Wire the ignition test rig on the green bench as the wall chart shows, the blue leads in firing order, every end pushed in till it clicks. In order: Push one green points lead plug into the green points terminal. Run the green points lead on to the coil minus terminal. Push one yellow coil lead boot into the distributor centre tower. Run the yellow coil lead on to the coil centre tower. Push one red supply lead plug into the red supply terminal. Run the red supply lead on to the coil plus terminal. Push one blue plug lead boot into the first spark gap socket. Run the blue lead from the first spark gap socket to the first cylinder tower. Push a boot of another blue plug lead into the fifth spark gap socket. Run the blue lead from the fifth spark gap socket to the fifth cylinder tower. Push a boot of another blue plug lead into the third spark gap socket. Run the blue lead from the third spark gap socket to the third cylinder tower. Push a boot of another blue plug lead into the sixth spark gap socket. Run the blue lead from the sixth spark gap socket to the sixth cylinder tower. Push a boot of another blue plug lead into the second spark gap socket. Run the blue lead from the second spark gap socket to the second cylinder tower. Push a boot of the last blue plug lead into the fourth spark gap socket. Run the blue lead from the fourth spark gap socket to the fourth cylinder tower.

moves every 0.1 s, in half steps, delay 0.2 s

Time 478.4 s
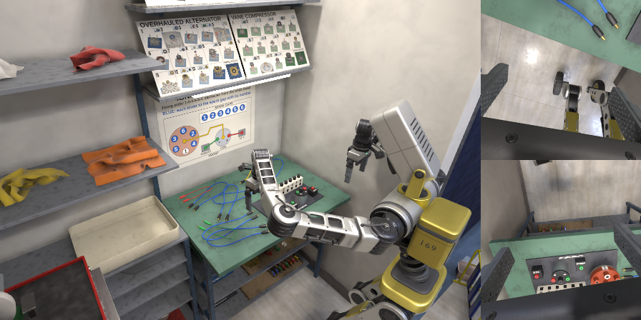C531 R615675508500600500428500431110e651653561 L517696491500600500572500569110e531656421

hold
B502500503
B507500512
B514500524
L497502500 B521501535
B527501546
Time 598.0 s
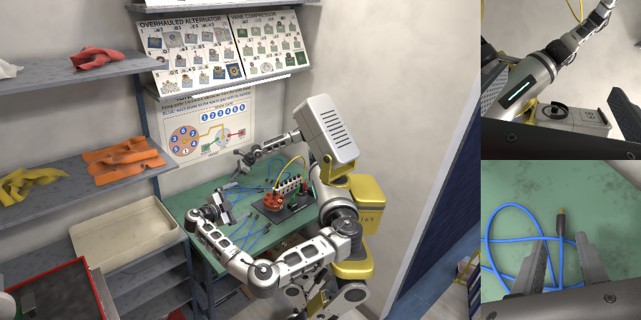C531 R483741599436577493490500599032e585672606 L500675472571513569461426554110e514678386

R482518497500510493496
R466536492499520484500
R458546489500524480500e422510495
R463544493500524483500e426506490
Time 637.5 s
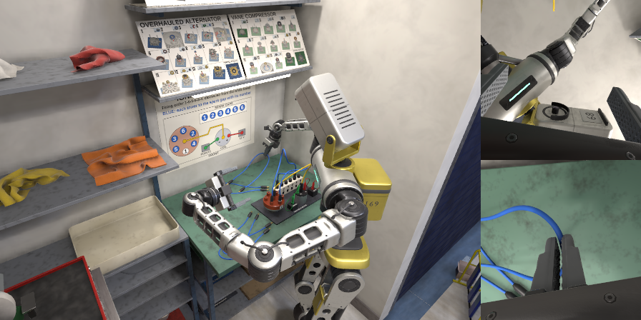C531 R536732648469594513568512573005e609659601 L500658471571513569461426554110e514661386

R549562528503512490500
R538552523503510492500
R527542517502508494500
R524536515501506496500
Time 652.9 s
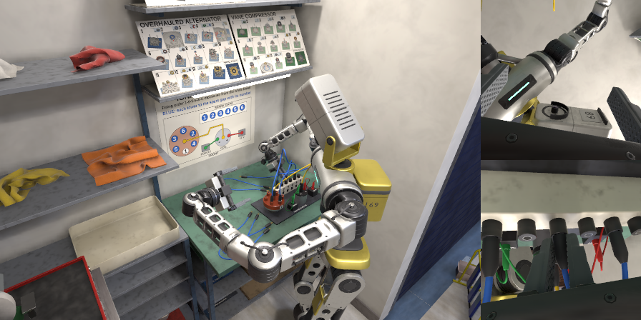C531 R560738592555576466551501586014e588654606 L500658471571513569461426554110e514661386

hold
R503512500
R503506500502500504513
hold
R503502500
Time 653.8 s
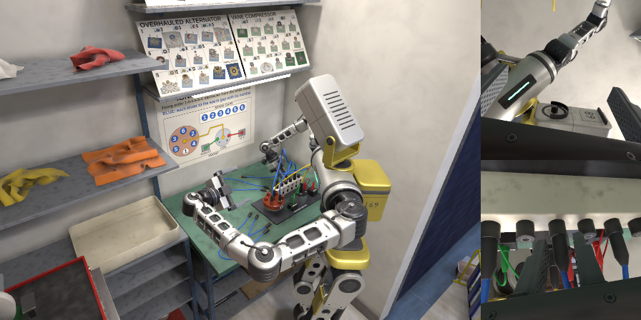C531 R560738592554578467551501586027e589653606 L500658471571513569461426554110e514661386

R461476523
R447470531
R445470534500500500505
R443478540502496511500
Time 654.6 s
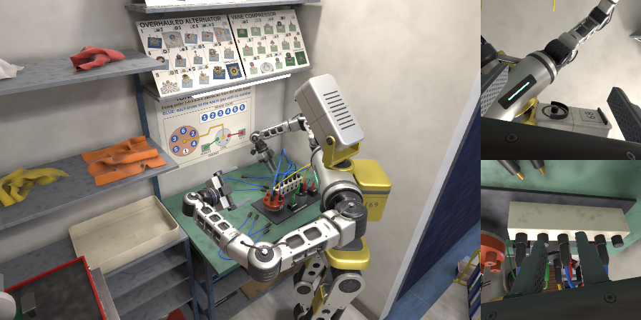C531 R542732604545584470548505587032e582656606 L500658471571513569461426554110e514661386

R458526546515486553500
R459520542517486555500
R457514541518486553500
R459508539518488553500
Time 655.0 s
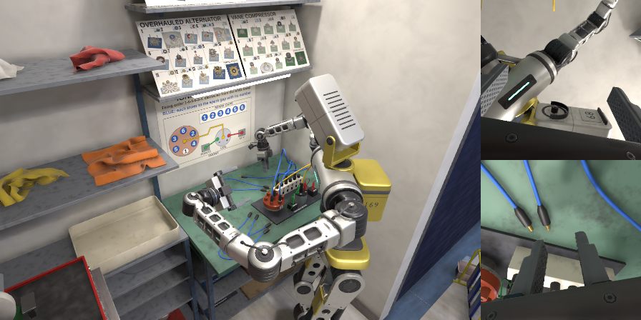C531 R533737614512598483535511593032e588653606 L500658471571513569461426554110e514661386

R458504536519490551500e538492496
R456500532520490550500
R454496528520490550500
R458496526519492544500
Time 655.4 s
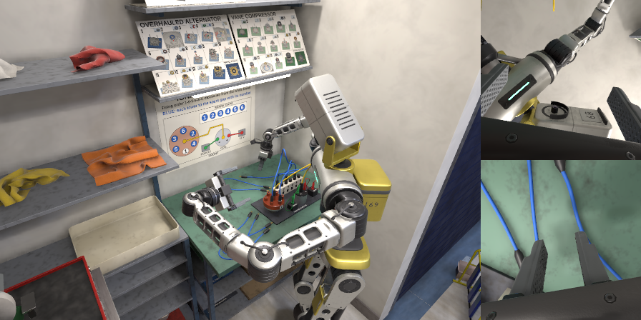C531 R523739622475597497523509597032e596650605 L500658471571513569461426554110e514661386

R459498522516494539500
R464508515511496528500
R470518510509498519500
R482514504
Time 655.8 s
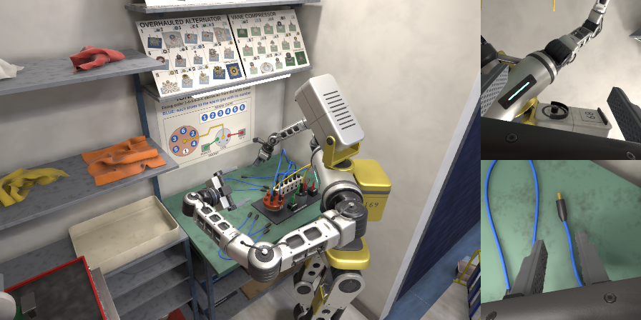C531 R514738628447584506515502599032e599650604 L500658471571513569461426554110e514661386

hold
hold
hold
R483530503500500500496
R464558505500502500500
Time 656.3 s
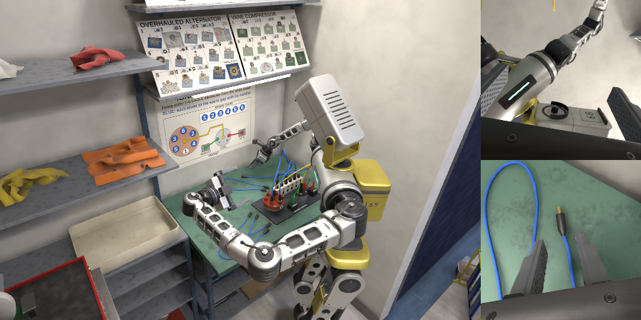C531 R511741629442581508515500599032e597651605 L500658471571513569461426554110e514661386

R455566507500504500500
R461562506502506501500
R471550506
R479538505500502500500
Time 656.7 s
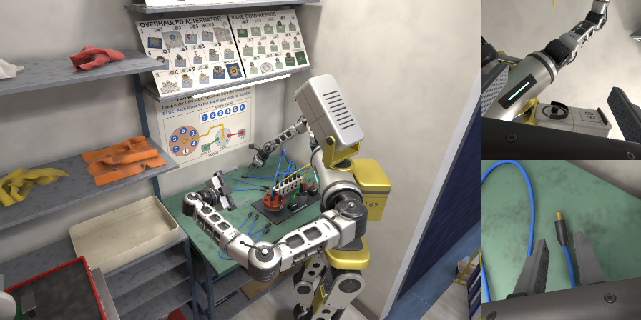C531 R505750629442581509516500599028e586656606 L500658472571513569461426554110e514661386

R488524503
R493512500
R497504500
hold
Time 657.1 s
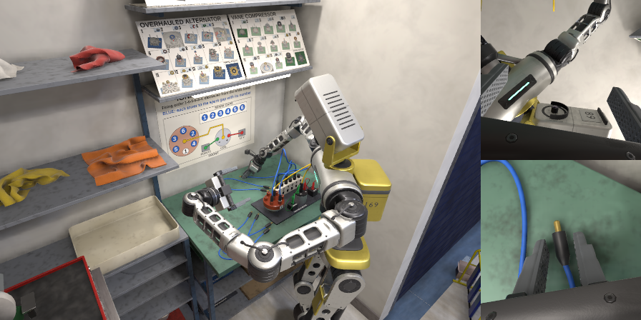C531 R500758630442581510518500598028e577661605 L500658472571513569461426554110e514661386

hold
hold
R500500500500500500472
hold
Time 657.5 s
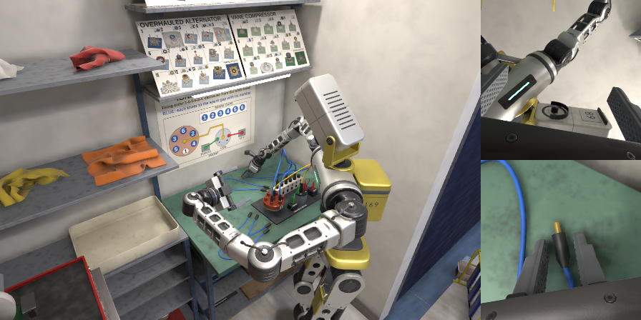C531 R500759630442581510518500598028e577662605 L500658471571513569461426554110e514661386

hold
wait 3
R497488500
R494478501
R493468502
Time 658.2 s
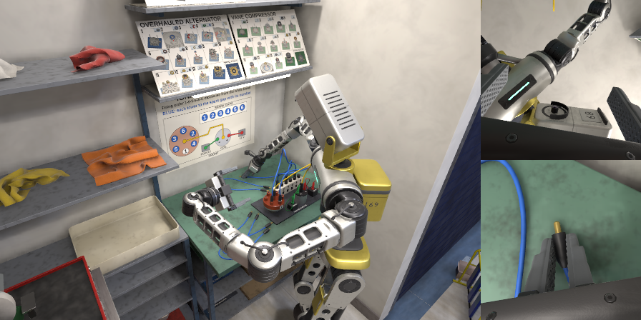C531 R500759630442581510518500598014e577662605 L500658471571513569461426554110e514661386

R493464500
R493458500
R491450496500500497500
R490430487502498491500
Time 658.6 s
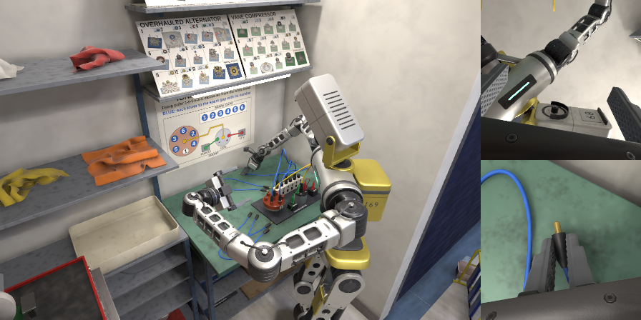C531 R498753630442581510518500598014e579659605 L500658472571513569461426554110e514661386

R488412479503498485500
R490402470503498482500
R490400463503496480500
R489400457505496476500
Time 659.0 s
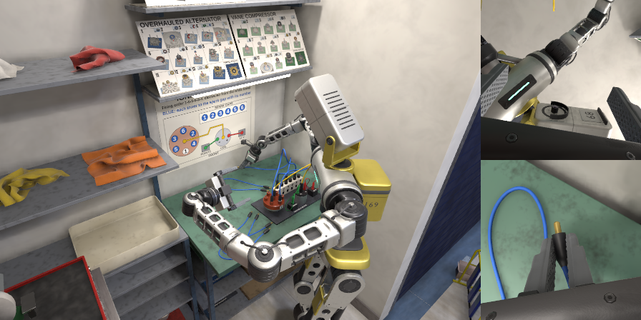C531 R497741629446583511517499599014e586656606 L500658472571513569461426554110e514661386

R491402451505496474500
R494406444504494471500
R494410438504494468500
R496414432503492465500
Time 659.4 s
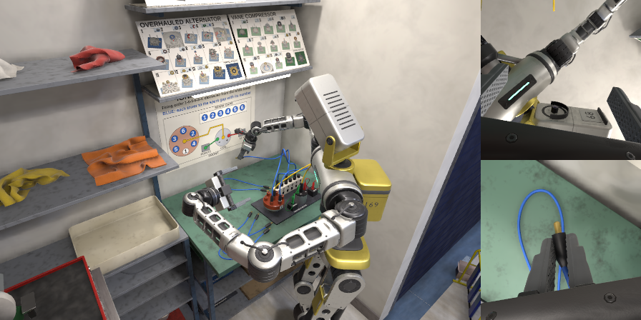C531 R495717619461591513514492599014e587654606 L500658472571513569461426554110e514661386

R499420424503492462500e422480492 Le498500499
R500428416504492458500e409472485
R502434410506490455500e405466477
R509454404504488451500e399470468
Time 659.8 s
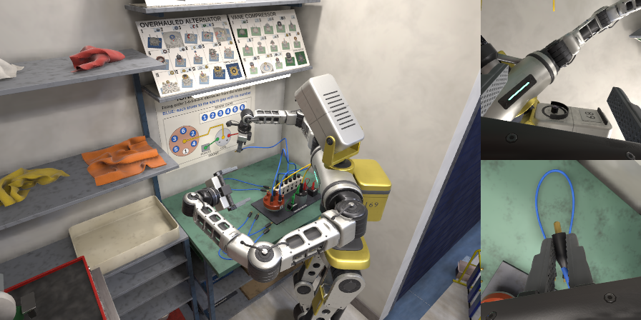C531 R494698605484598514507487599014e575652605 L500658472571513569461426554110e514661386

R513470402502488450500e407464461
R517492400501488448500e412462455
R519508400501490448500e416462448
R526532405500490450500e422472445
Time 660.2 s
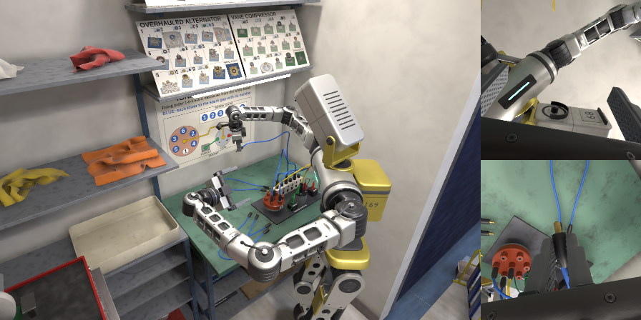C531 R496688586516597518494483598014e555645599 L500658472571513569461426554110e514661386

R531554411501490451500e426490443
R534572421499490454500e431500442
R538586429497490458500e436518442
R542596439497492463500e447540451
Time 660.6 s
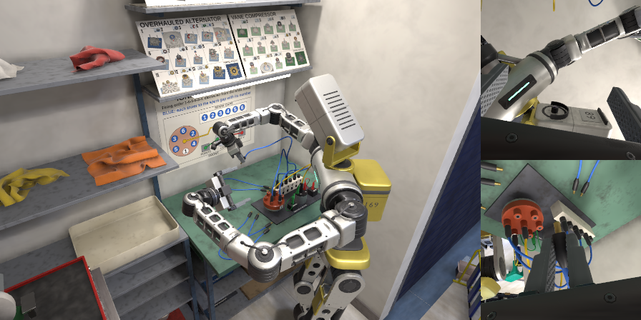C531 R501694565549584522480486597014e537640587 L500658471571513569461426554110e514661386

R548600451498494466500e455556457
R555596466499494472500e471560471
R560586480497496478500
R562562496498498486500
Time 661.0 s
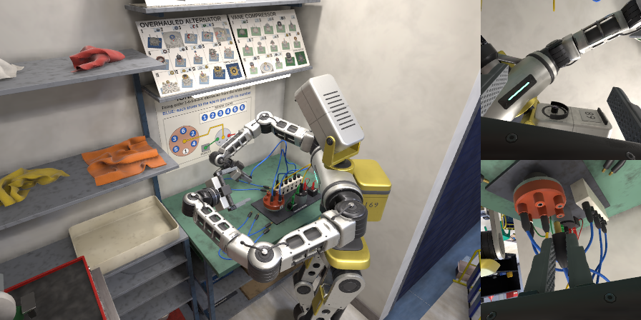C531 R510714552570567525471494596014e525647576 L500658471571513569461426554110e514661386

R561536508499498494500
R552516514
R542508514
R523504509
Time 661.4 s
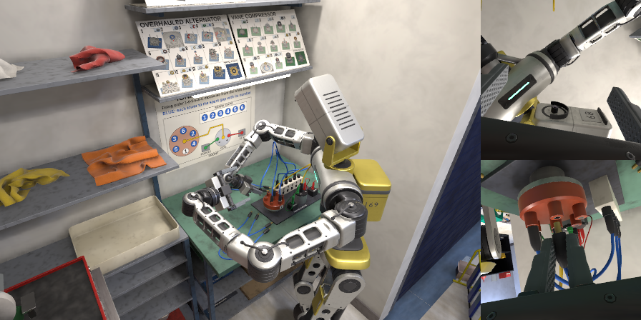C531 R523728550577559526468499595014e525656577 L500658472571513569461426554110e514661386

R508500503
hold
hold
hold
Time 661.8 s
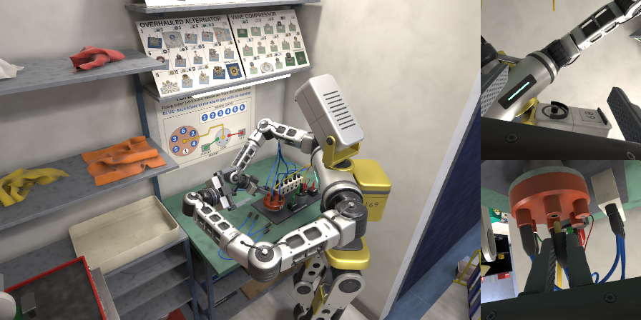C531 R529729552576559526468499595014e529656581 L500658472571513569461426554110e514661386

R500502500
R501506498
R501508498
R500510500
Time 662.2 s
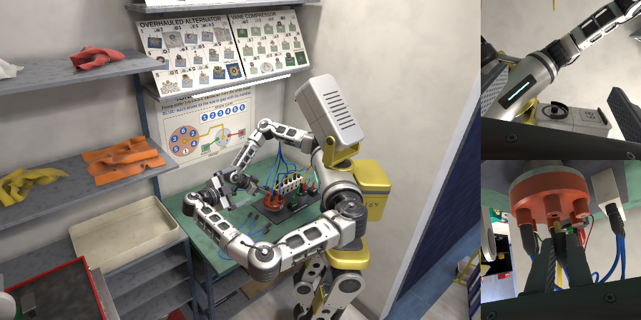C531 R529729552576559526468499595014e529656581 L500658472571513569461426554110e514661386

R500512500
R500512500
R500512500
R500512500
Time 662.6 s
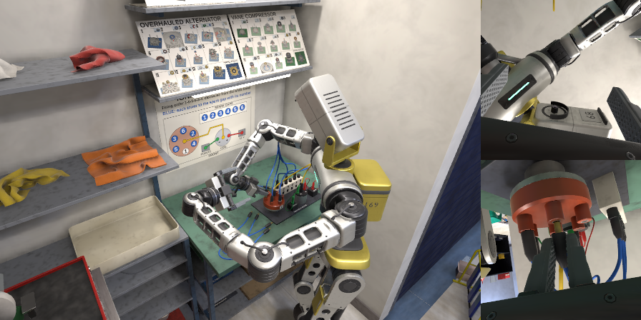C531 R529731552577559526468499595014e528657580 L500658472571513569461426554110e514661386

R500514500
R500514500499500502500
R500518500
R500520500
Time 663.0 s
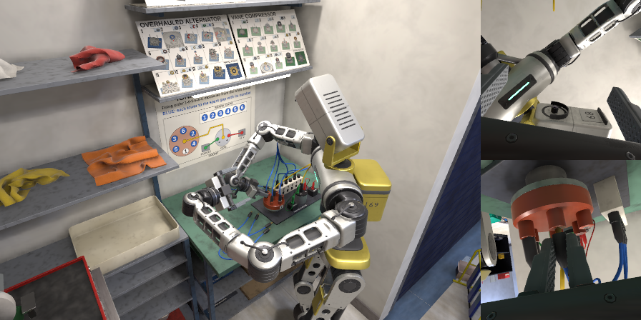C531 R529733552577558526468499595014e528658579 L500658471571513569461426554110e514661386

R500520500499500504500
R500516500
hold
hold
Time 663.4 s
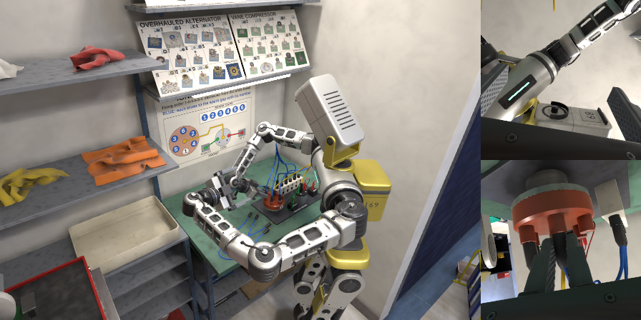C531 R529734552577558527468499595014e527659579 L500658471571513569461426554110e514661386

R500510500
R500504500496502505513
hold
hold
hold
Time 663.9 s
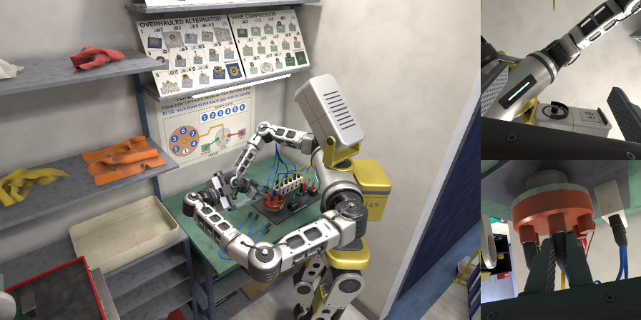C531 R529734552577559526468499595023e528659579 L500658471571513569461426554110e514661386

hold
hold
R479488492
R456476485
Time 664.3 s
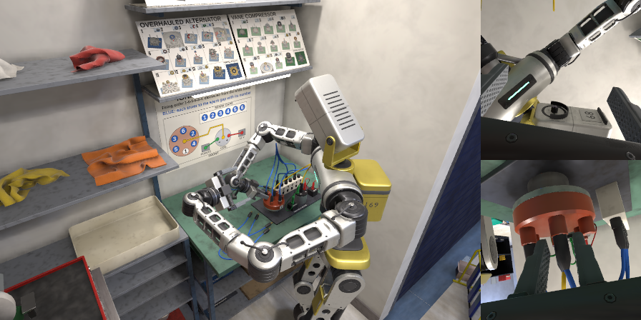C531 R529735552576560525469500595027e528659580 L500658471571513569461426554110e514661386

R443468480
R440466480500498500500
R442470487489492502500
R450478498476484502505
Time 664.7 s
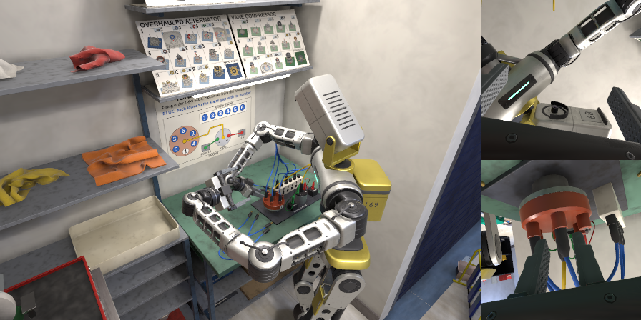C531 R522730549576560525469500595027e525658576 L500658471571513569461426554110e514661386

R463490513465476504500
R478500526458470503500e515488523
R488506533453468503500
R491506536452468504500
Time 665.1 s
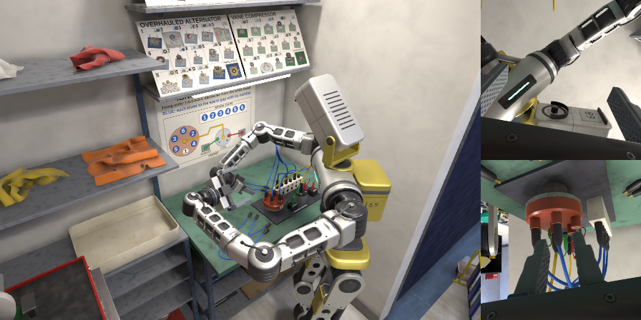C531 R511725549572565524458514590027e523656573 L500658471571513569461426554110e514661386

R493508540454468506500
R496510542455466504500
R498510543455466504500
R499508542456466505500
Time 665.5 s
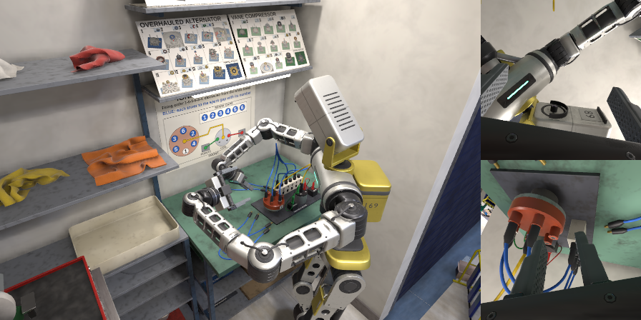C531 R509726555566573517441537571032e529655581 L500658471571513569461426554110e514661386

R499508544456466505500
R499508544456466505500
R500508544458466506500
R502508544458464506500
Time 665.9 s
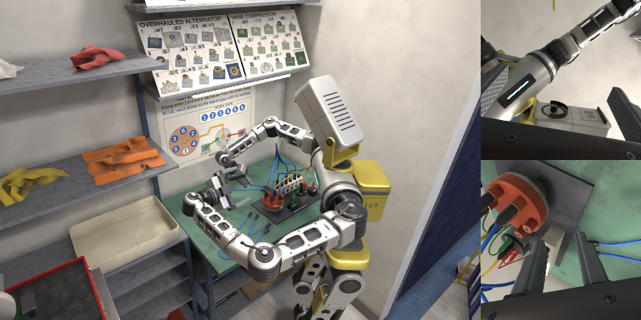C531 R508728566560580506423555534032e537656588 L500658471571513569461426554110e514661386

R504508545458464506500e523500517
R502506544460464507500
R504506545462464507500
R506506546462464507500
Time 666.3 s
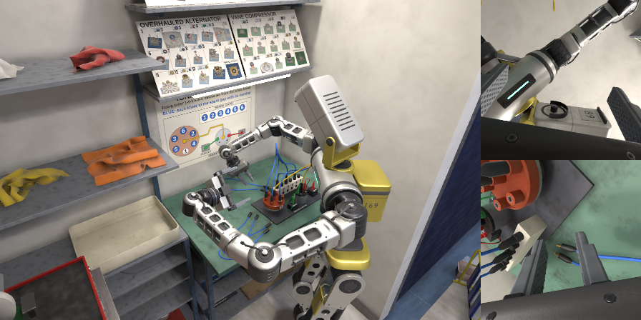C531 R509730576556583495417556495032e543657593 L500658472571513569461426554110e514661386

R506506546461464506500
R508506546461464509500
R509506544463464510500
R512508544463464510500
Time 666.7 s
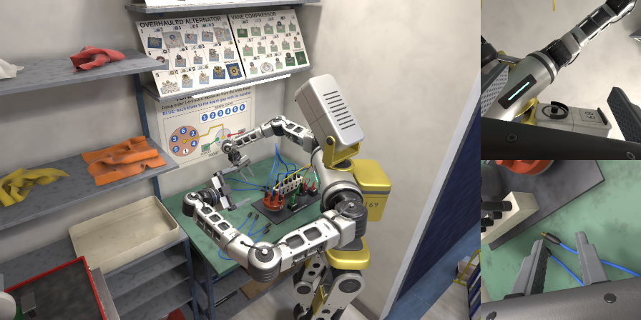C531 R510731586554583485420544459032e547658595 L500658472571513569461426554110e514661386

R516510542464464508500
R517512540466464509500
R521516535467466511500
R525522526473470510500
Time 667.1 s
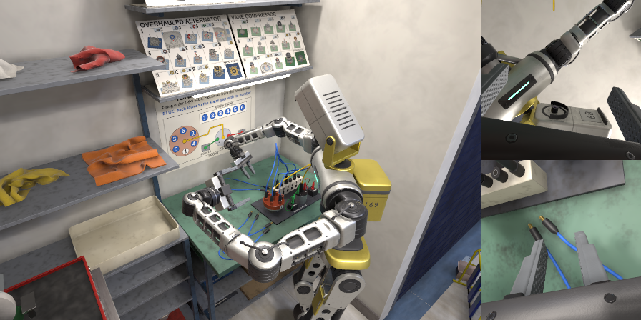C531 R512733595553581476433523430032e549661596 L500658471571513569461426554110e514661386

R528528513480478507500
R525532503486486505500
R516522499
R506508499
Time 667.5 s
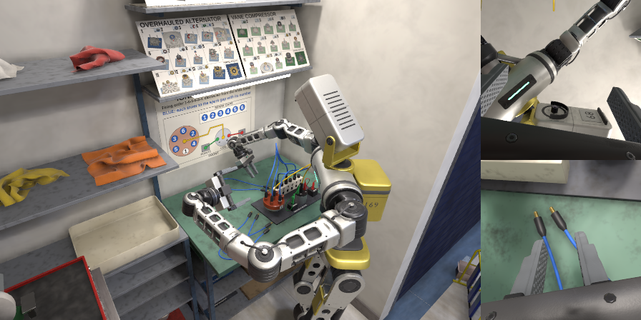C531 R518738601553580471449503414032e551663597 L500658472571513569461426554110e514661386

hold
hold
R514522491500502500500
R526544482
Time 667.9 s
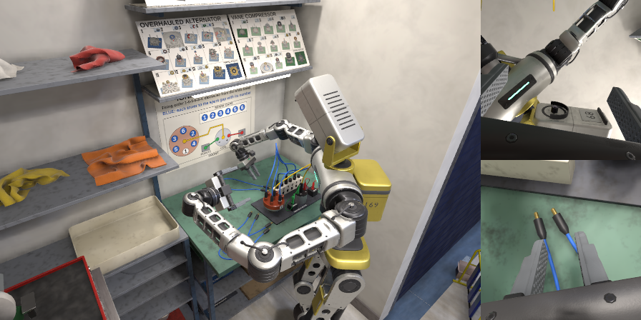C531 R520740600553579471451500413032e552664597 L500658471571513569461426554110e514661386

R531552478498502499500
R531550478498504499500
R529546484
R526540492
